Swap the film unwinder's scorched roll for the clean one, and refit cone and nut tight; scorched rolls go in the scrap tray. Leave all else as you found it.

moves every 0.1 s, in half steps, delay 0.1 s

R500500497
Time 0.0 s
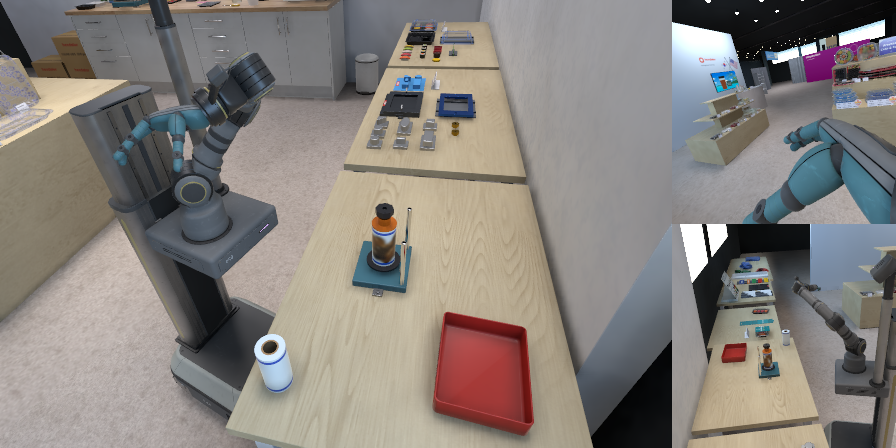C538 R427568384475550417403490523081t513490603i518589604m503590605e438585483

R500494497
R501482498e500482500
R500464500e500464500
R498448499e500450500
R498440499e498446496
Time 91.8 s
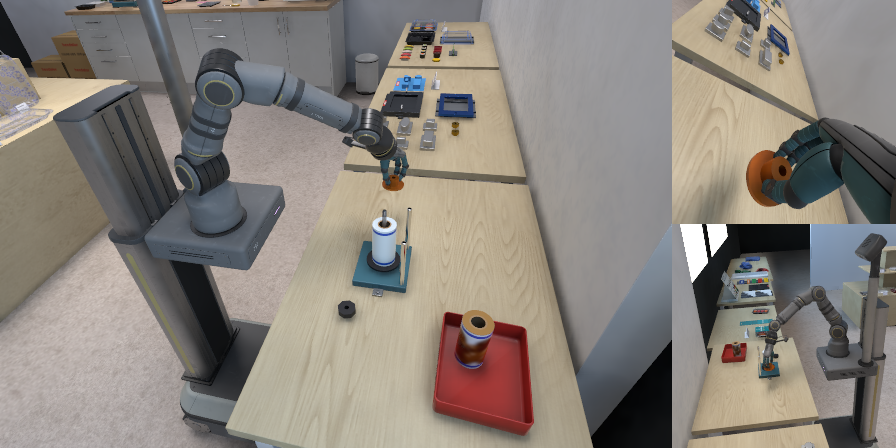C538 R532633470500600500573500568022t513522604i518556605m503557605e444556440

R481404416
R474426397
R471452380
R470474375
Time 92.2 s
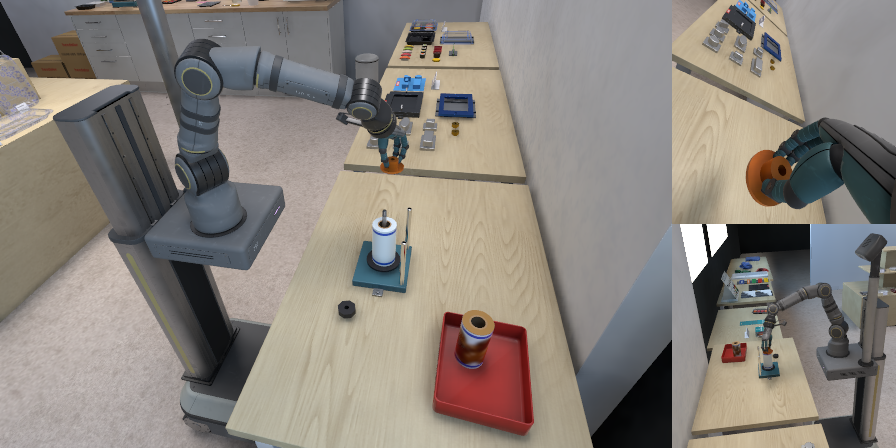C538 R529615457500600500573500569021t513522604i519556605m504556605e436552442

R473494378
R475506390
R480518410
R484528433
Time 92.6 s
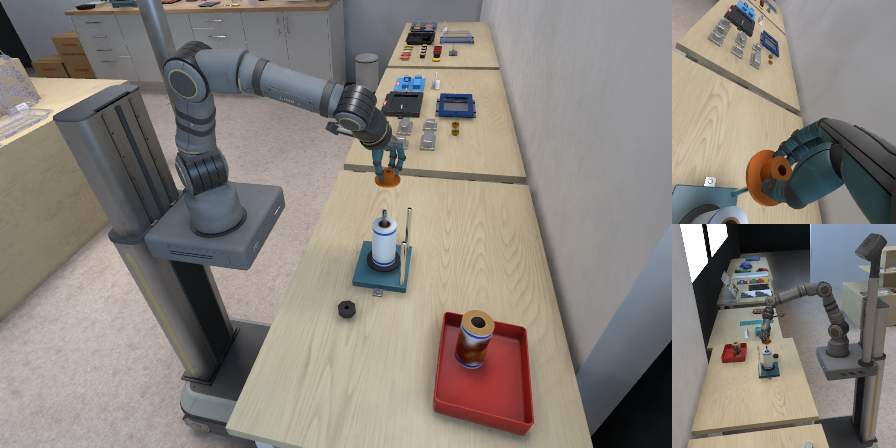C538 R524613437500600500572500569021t513522604i519556605m504556605e433552438

R491532460
R496530478
hold
R500510497
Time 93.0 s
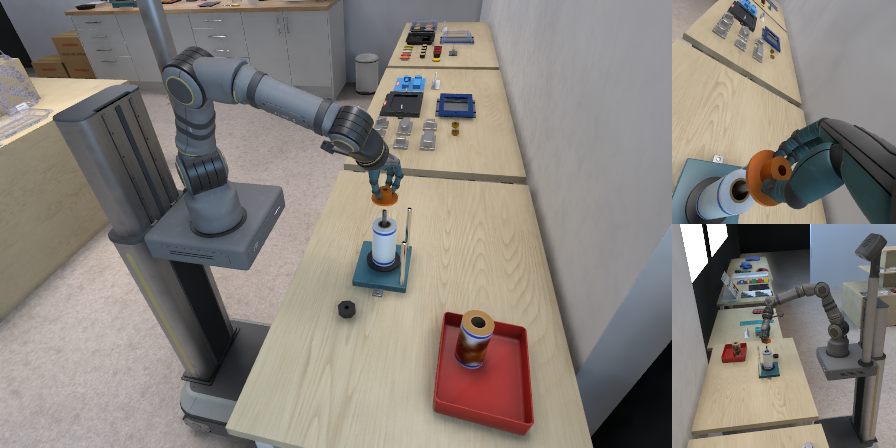C538 R522618427500600500572500569021t513522604i519556605m504556605e434553434

hold
hold
hold
R501506498
R502514497
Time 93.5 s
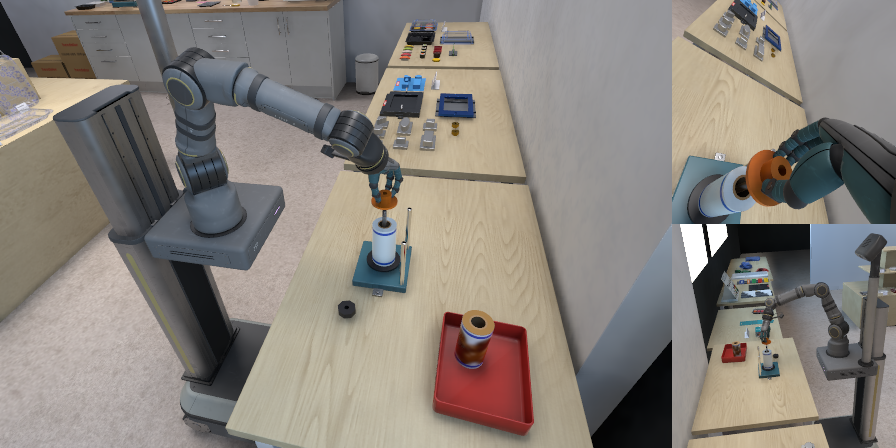C538 R522619427500600500573500569021t513522604i519556605m504556605e434554434

R502522497
R501526498
R500536500t504524491
R500546500
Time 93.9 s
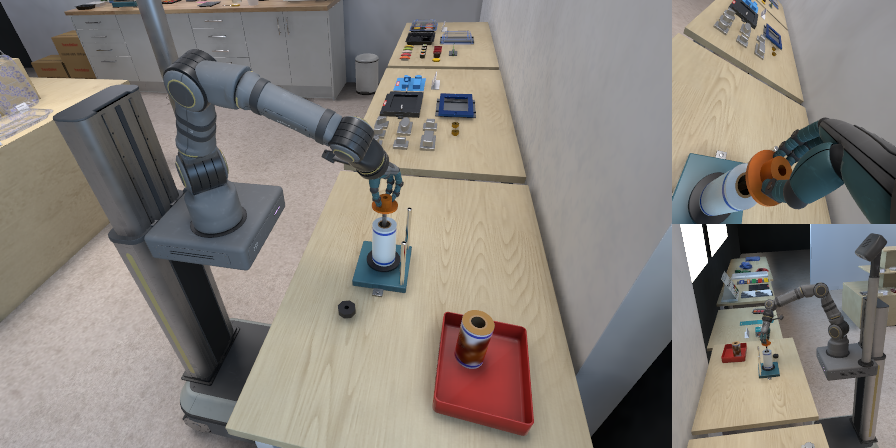C538 R522622427500600500572500569021t513522604i519556605m504556605e434554433

R500552500
R500548500t502517495i498489496m500494498
R500540500
R500528500
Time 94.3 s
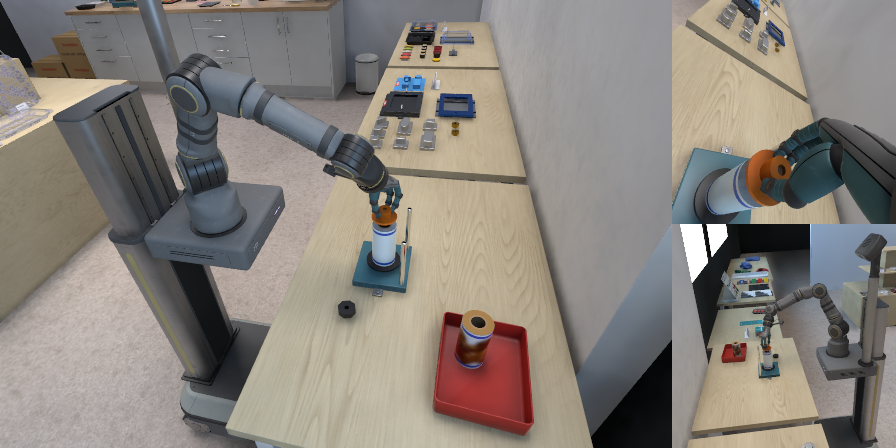C538 R522631427500600500573500569022t515522604i519556605m504556605e436556430

R500516500t501517495i499489497
hold
hold
hold
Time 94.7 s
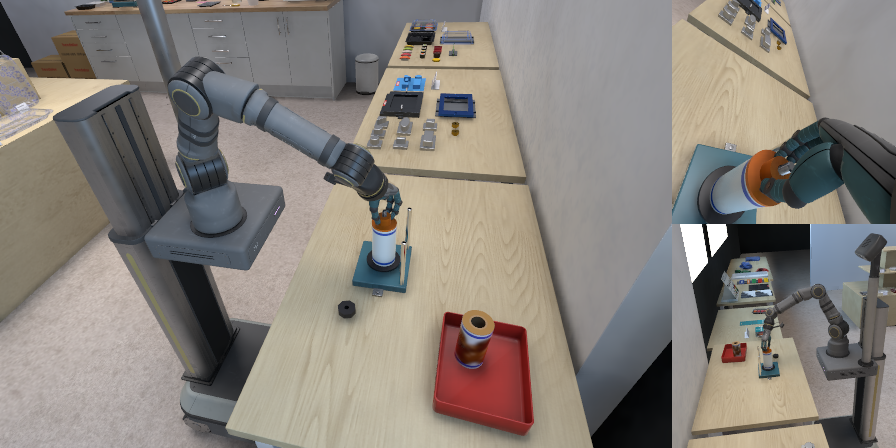C538 R522634427500600500573500569022t515522604i518557605m504556605e437557429

R501500498500498500500t500509498i500494498m500497499
Rt500500501i500499500m500499500
Rt500499500i500501500m500501500
R498498499500498500500t500499500i500502500m500502500
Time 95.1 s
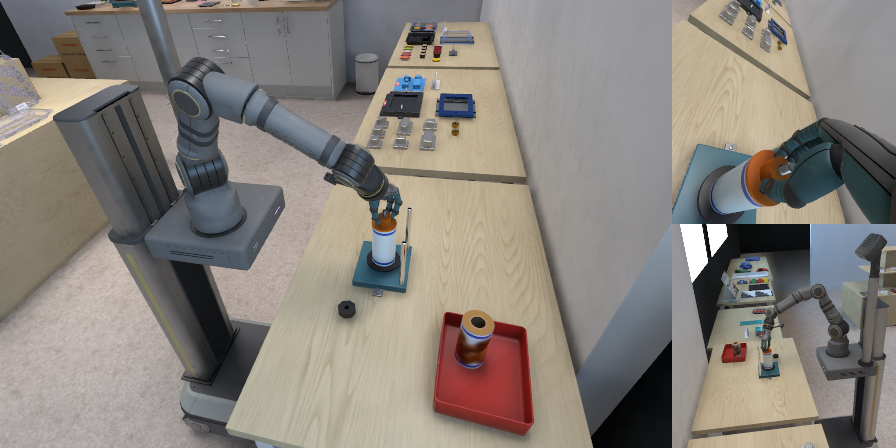C538 R522634427500600500572500569023t515521604i518557605m503556605e437557429

Rt500499499i500503500m500503500
R500498500500498500500t500498500i500503500m500503500
Rt499492500i500509500m500509500
R500496500500498500500t499487500i500513500m500513500
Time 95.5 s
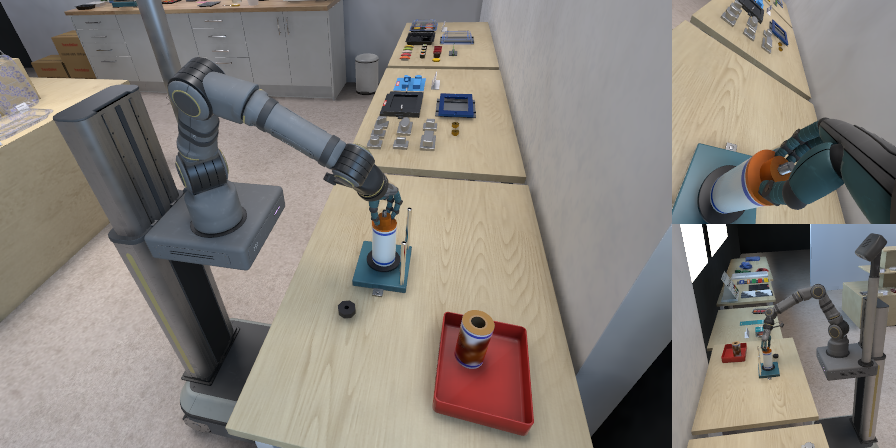C538 R522634427500600500571500570028t515519604i518560605m503559605e437557429

R500482500i500511500
R500460497500498500500t499492500
R495430489500498500500t499497500
R486412478
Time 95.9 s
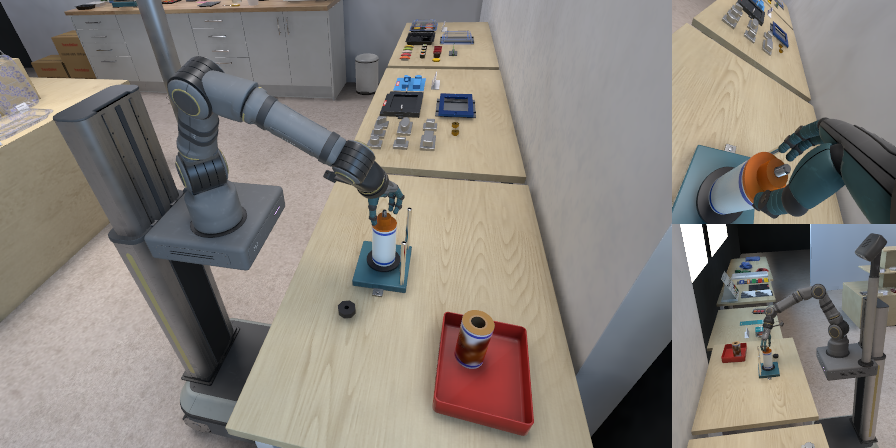C538 R522632427500600500571500571052t513507604i518572605m503572605e436556430

R465422449500496500500
R446448421
R432478399502496501500
R427500391502496501500
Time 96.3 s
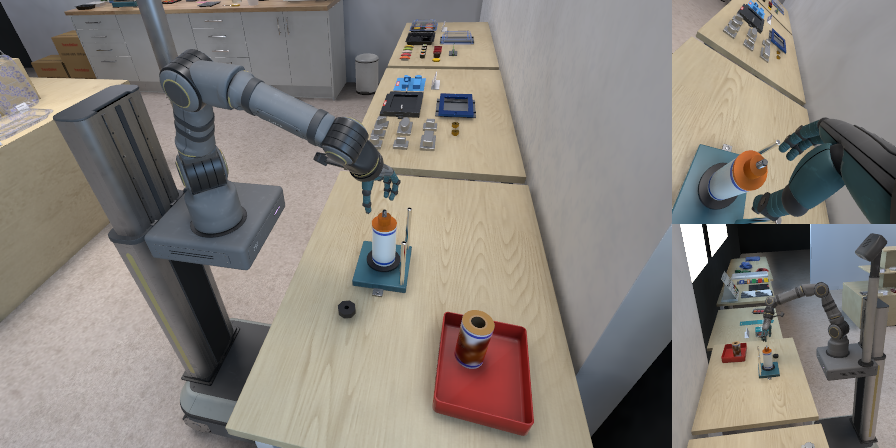C538 R517619420500600499569500572054t513506604i518572605m503572605e432554432

R428524394
R433546400500496500500
R443574417500496500500
R457596436499494502500
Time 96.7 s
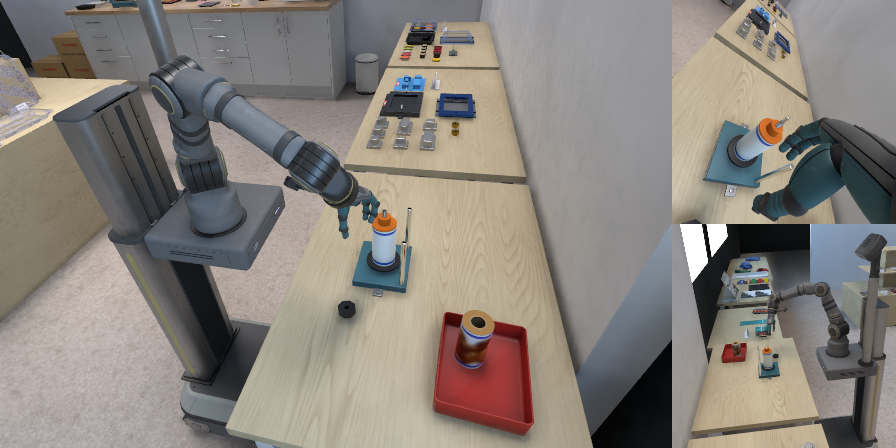C538 R504621401500600500568500573054t513506604i518572605m503572605e429555427

R473616459
R486622478499496502500
R494618491
R498608499500496500500
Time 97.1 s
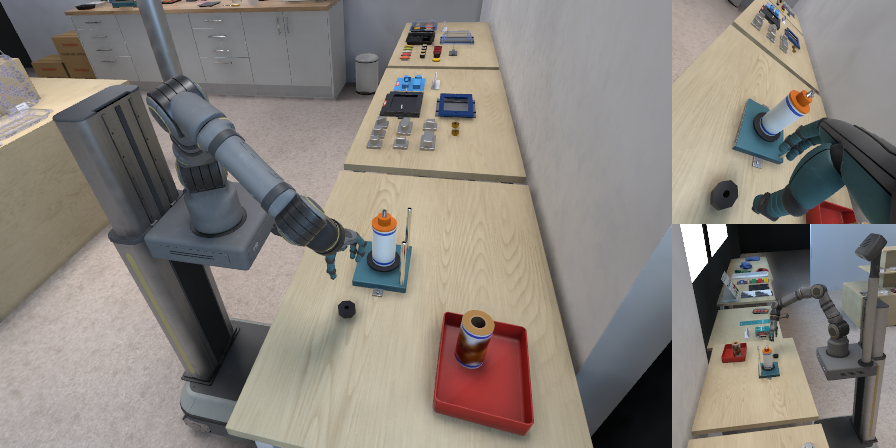C538 R498640392500600500566500575054t513506604i518572605m503572605e430561418

R500590500
R500576500
R500556500
R500538500
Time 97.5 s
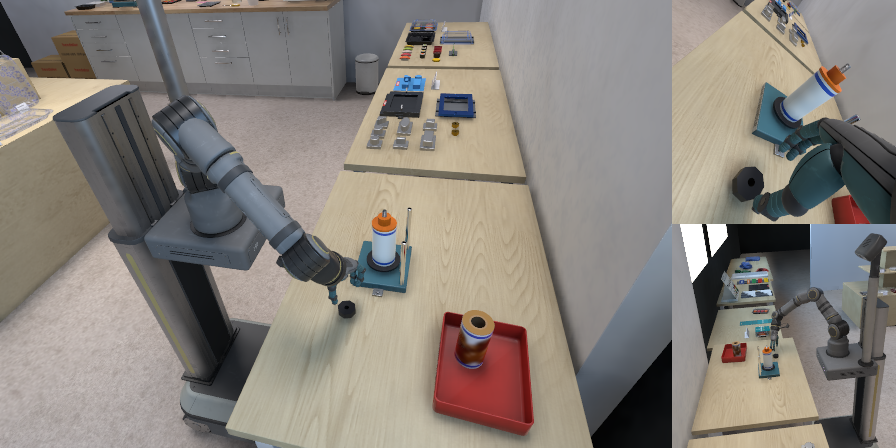C538 R498657392500600501564500576054t513506604i518572605m503572605e433568411

R502520501
hold
hold
hold
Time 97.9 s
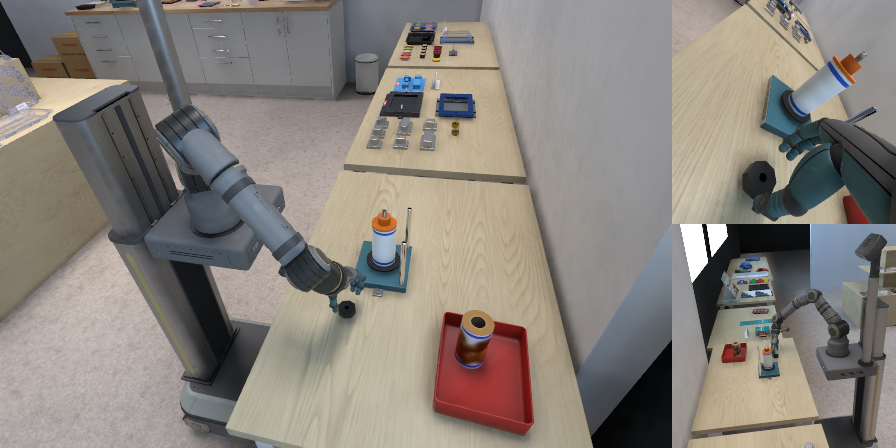C538 R498662392500600500564500576054t513506604i518572605m503572605e434570409

R500510500t500503500i500497500m500498500
R500524500t500508500i500495500
R500536500t500503500i500497500
R500540500t500508500i500495500m500497500
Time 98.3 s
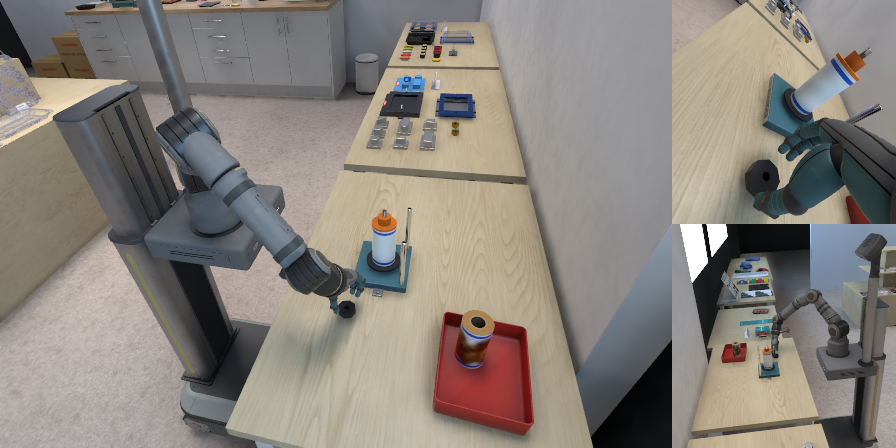C538 R498665392500600500564500576047t513510604i518569605m503571605e434571408

R500534500t500498500i500501500m500499500
R500526500
R500514500
hold
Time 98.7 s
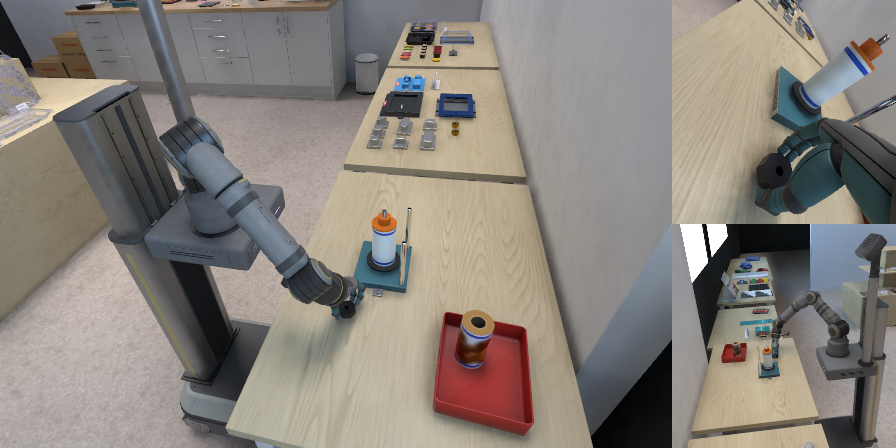C538 R498670392500600500564500576046t513510604i518569605m503569605e435574406

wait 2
Rt500503500i500497500m500497500
Rt500505500i500495500m500495500
hold
Rt500505500i500495500m500495500
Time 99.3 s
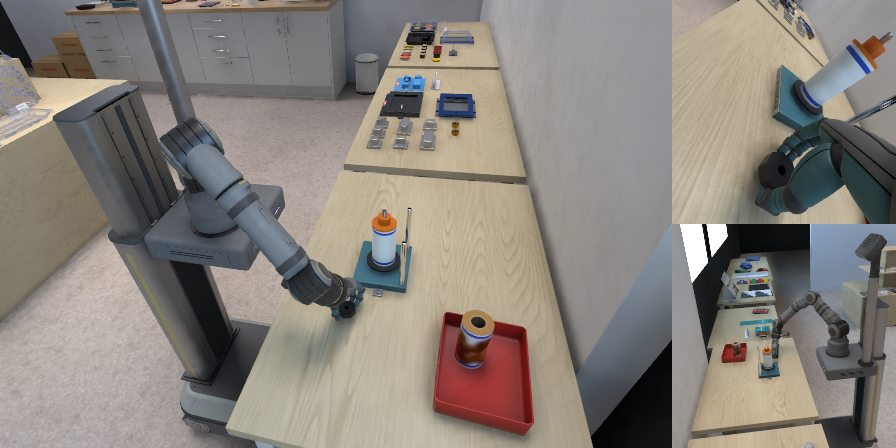C538 R498671392500600500564500576042t513512604i518566605m503566605e435574406

Rt500504500i500495500m500495500
Rt500504500m500495500
Ri500498500m500499500
Rt501515497i500493499m500497499
Rt502525494i499487497m500494498
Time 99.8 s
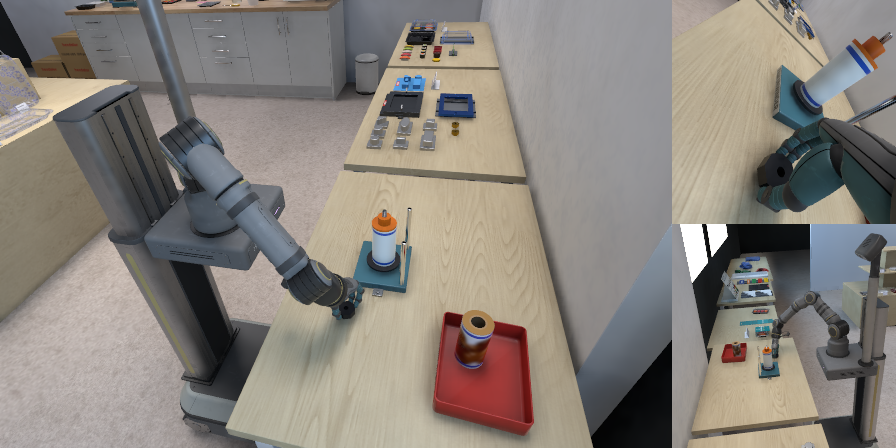C538 R498671392500600500564500576036t513514605i518563605m503563605e435574406

Rt502527492i499484496m500492497
Rt502527492i499481495m500489497
hold
Rm501489497
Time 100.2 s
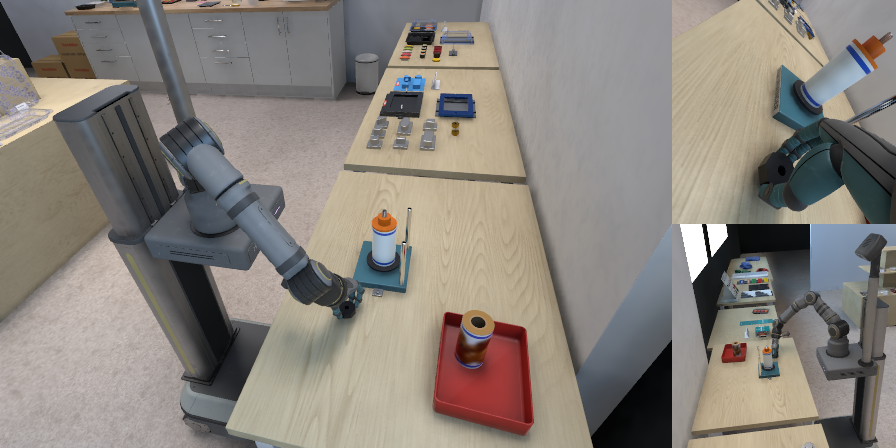C538 R498671392500600500564500576033t513517604i517562605m503562605e435574406

hold
hold
R500484500
R500462500500496500500
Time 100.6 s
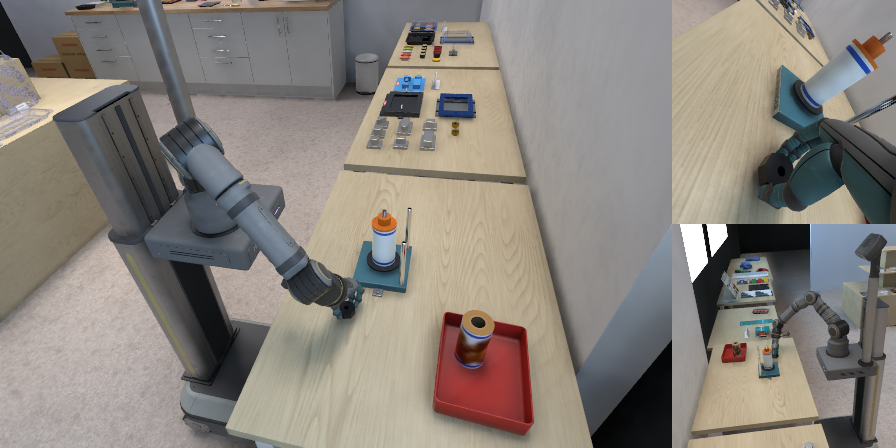C538 R498671392500600500564500576033t513516605i517562605m504562605e435574406

R500432500500486500500
R500406500500474500500
R503386500500464500500
R502376501500460500500
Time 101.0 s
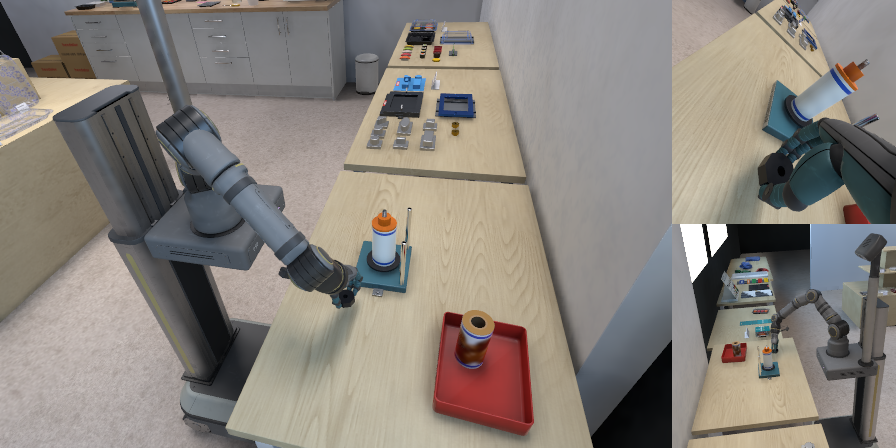C538 R498659392500600500557500582033t513516605i517562605m504562605e434570409

R505374503500456500500
R508378510500456500500
R513386519500454500500
R519400528502456501500
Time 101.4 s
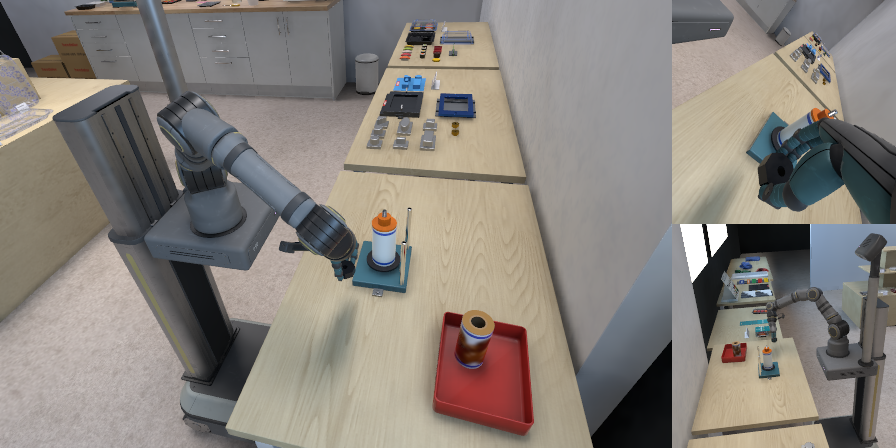C538 R499637393500600500533500594033t513516605i517562605m504562605e434566413

R529414542502454501500
R538428551500454500500
R546442564500454500500
R552456573500456500500
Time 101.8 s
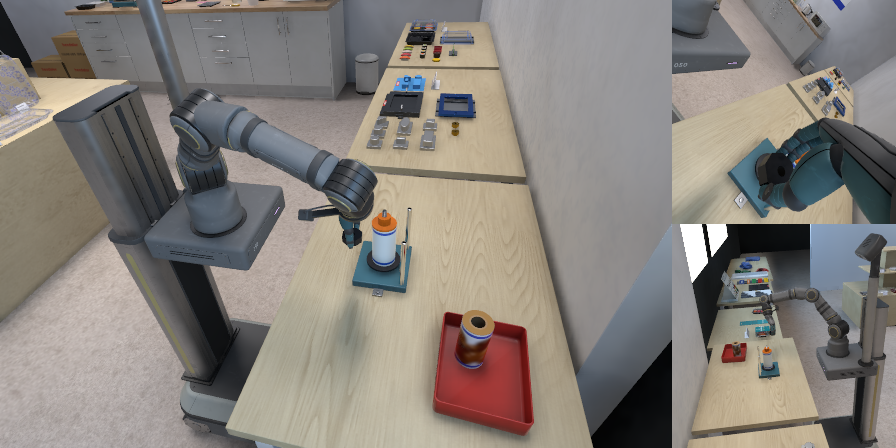C538 R504622400500600500506500600033t513516605i517562605m504562605e439566416

R560472586502456501500
R565484592500458500500
R564498591500460500500
R556510581500464500500
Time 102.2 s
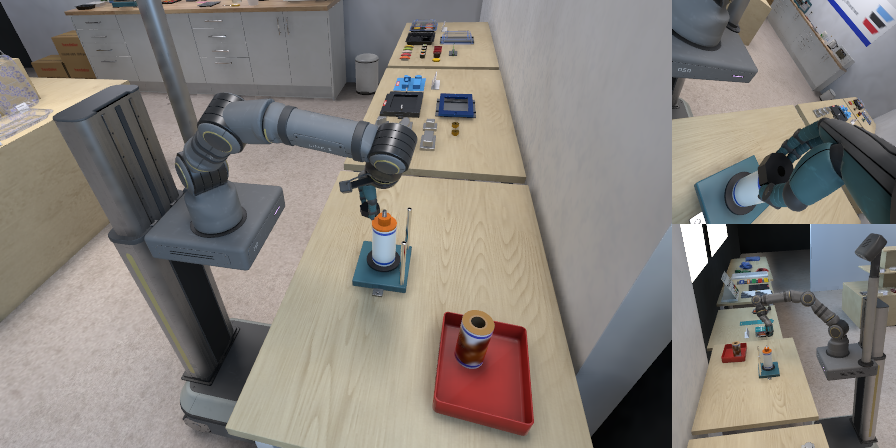C538 R514617415500600500479500598033t513516605i517562605m504562605e449570419

R541522560500470500500
R527528541500476500500
R516528523500482500500
R508524510501486498500
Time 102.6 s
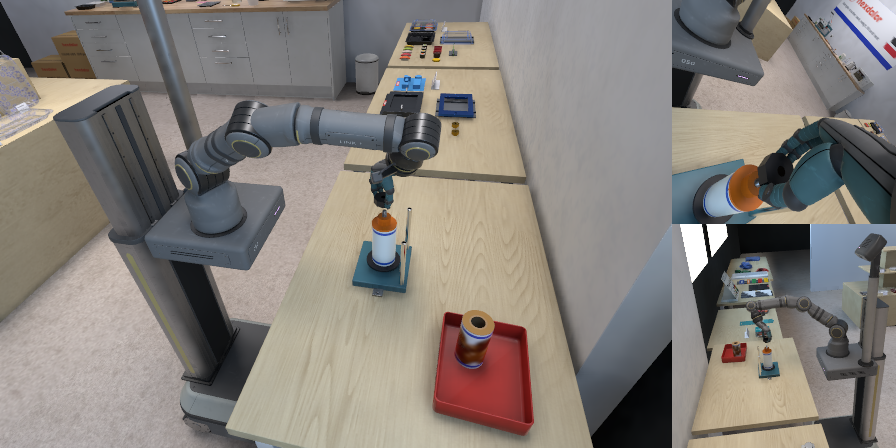C538 R521621426500600500462500593033t513516605i517562605m504562605e458575423

R503516502
hold
R500502500500500500500
hold
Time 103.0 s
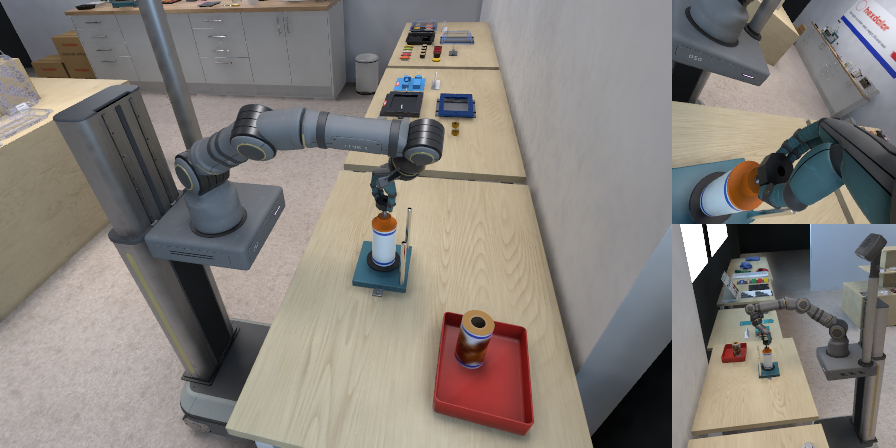C538 R522623427500600500458500591033t513516605i517562605m504562605e460577424

hold
R498504499
R498508499
R498512499
R500512500
hold
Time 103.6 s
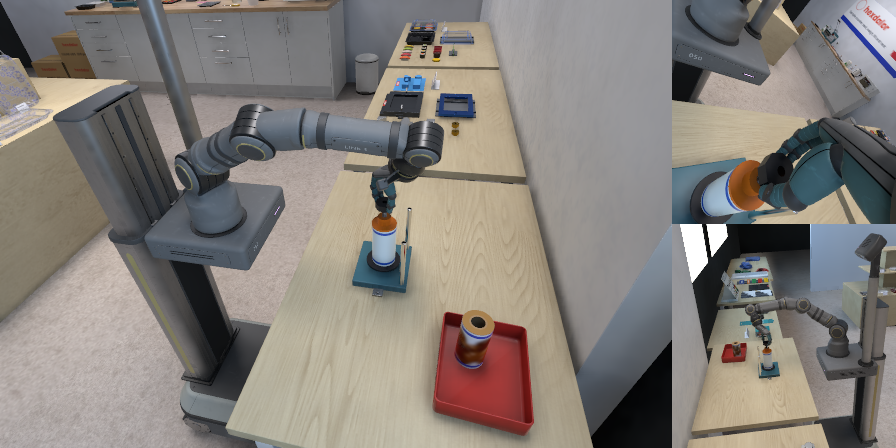C538 R522625427500600500458500591033t513516605i517562605m504562605e460577424

R500504500
hold
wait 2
R500506500
R500510500
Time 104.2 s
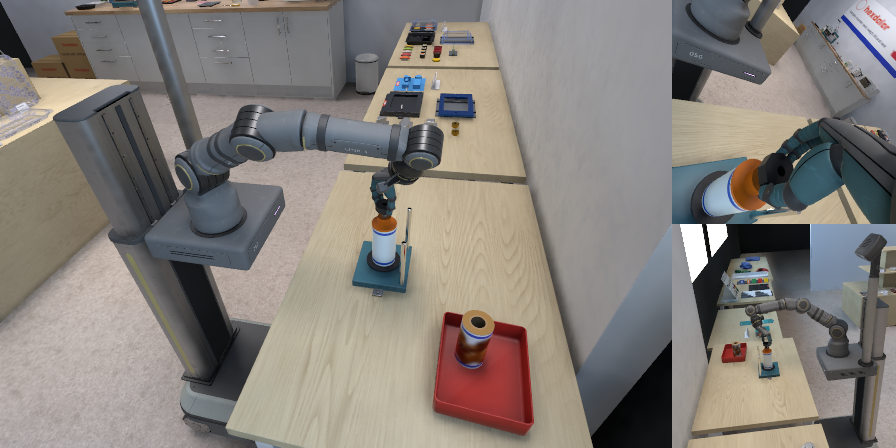C538 R522626427500600500458500591033t513516605i517562605m504562605e460577423

R498510499
hold
hold
R500500500
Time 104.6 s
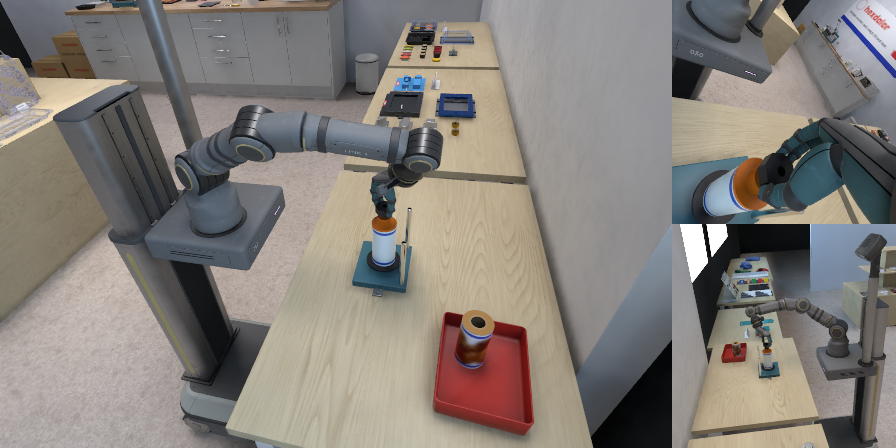C538 R522627427500600500458500591033t513516605i517562605m504562605e460577423

hold
R500500500500504500500t502530490i500481495
R500500500500530500500t503532489i500480494m500489497
R500500500500560500500
R500500500500594500500t503532488i499480494
R502500501500612500500
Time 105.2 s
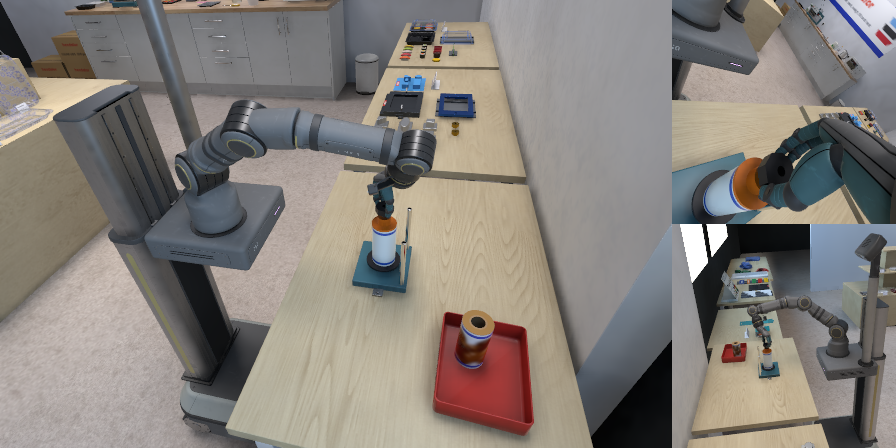C538 R522627427500600500478500598033t512516605i519561605m504562605e457575422

R502500501500624500500
R502500501500626500500
R502500501500626500500
R502500501500626500500
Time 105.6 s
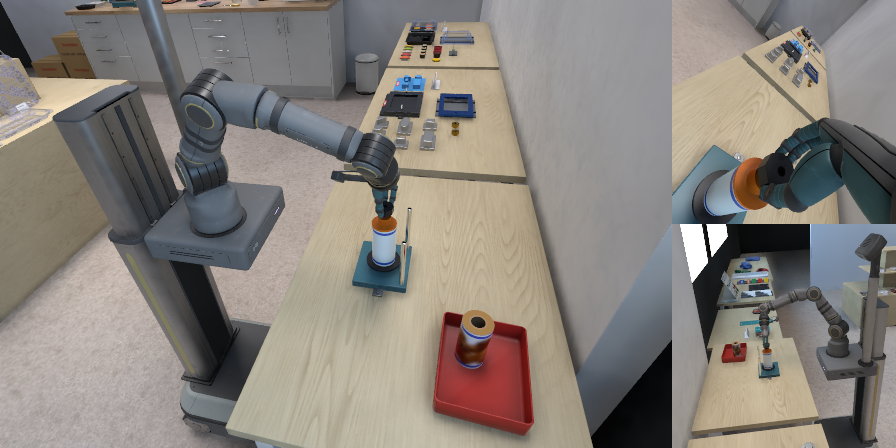C538 R522627427500600500550500587033t512517604i519561605m504562605e442561426

R503502500500626500500
R503502500498626499500
R501502498498614499500t505532489m500488496
R501502498500602500500
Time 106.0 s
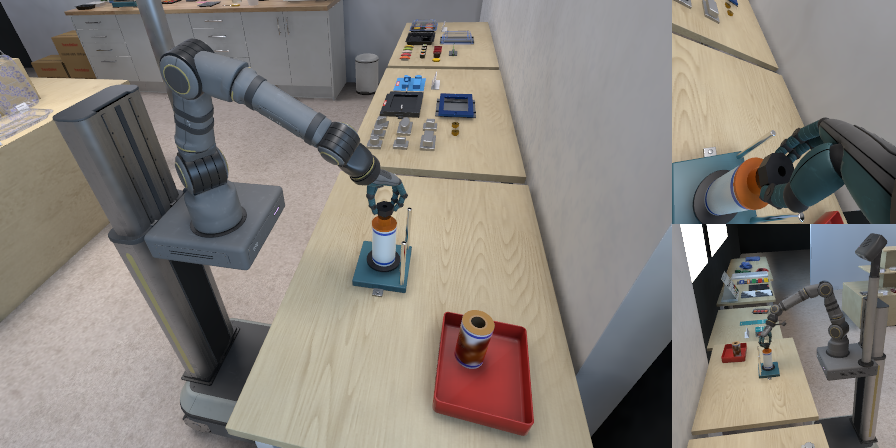C538 R522627427500600500596500528033t511517604i519562605m504562605e431551440

R501502498500592500500
R501502498500586500500
R501502498500580500500
R501502498499578502500
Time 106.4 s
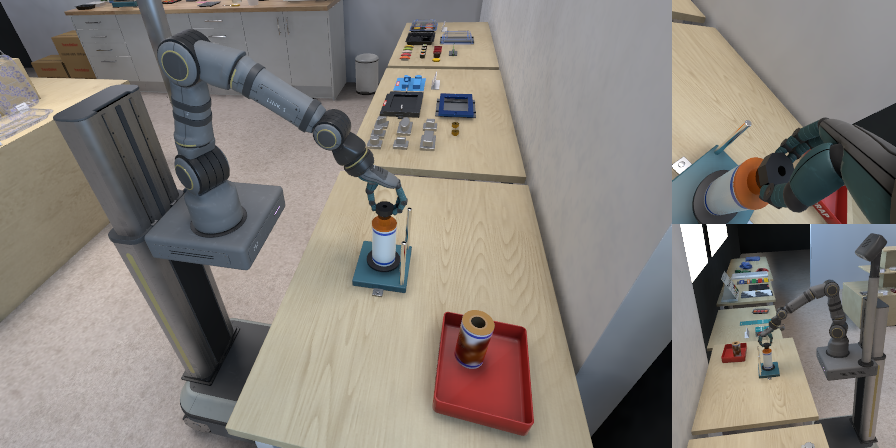C538 R522627427500600500596500473033t512517604i519562605m504563605e427548449

R501502498499588502500
R502502497499602502500
R501500496497614500500t506531489i498479494m500487496
R501500496497622500500e576524507
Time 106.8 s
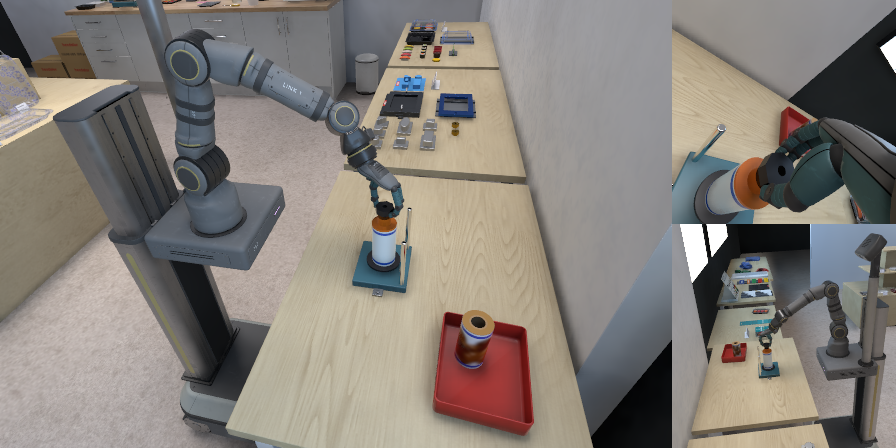C538 R523628427500600501568501427033t512517604i519562605m503563605e430549451

R501500496496626502500
R501500496499628502500
R500502497499628502500
R500502497499628502500
